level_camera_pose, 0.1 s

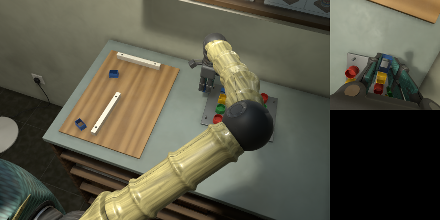R 185 998 820, -1 100 1, 35 0 94, 27. Base. Camera 1091, 1 82 57, 100 -1 0
R546750455499600501535500594027 B500500500

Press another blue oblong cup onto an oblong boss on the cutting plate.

R557751459500600501532499595025
